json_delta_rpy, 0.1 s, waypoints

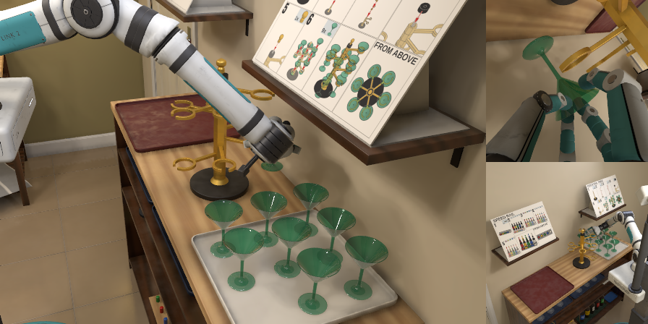R 749 -32 1066, 30 86 -42, 17 38 91, 6, tips 0 -2 143, 35 -11 146, 10 12 151, -8 12 150, -35 -11 147. Base. Camera 417 -1045 1587, 21 85 -49, 97 -23 4

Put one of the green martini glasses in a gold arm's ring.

{"arm": {"position": {"x": -28.7, "y": 20.1, "z": -11.1}, "rotation": {"roll": -0.7, "pitch": -2.2, "yaw": 0.1}, "grip": 0.00, "thumb": {"thumb_x": 0.0, "thumb_y": 6.3, "thumb_z": -4.4}, "index": {"index_x": 0.1, "index_y": -0.1, "index_z": -0.1}, "middle": {"middle_x": -0.6, "middle_y": -5.2, "middle_z": -1.8}, "ring": {"ring_x": 0.5, "ring_y": -4.4, "ring_z": -1.6}, "little": {"little_x": -0.1, "little_y": -0.2, "little_z": -0.1}}, "base": {"forward": 0.2, "left": 0.0, "turn_left": 0.0}}
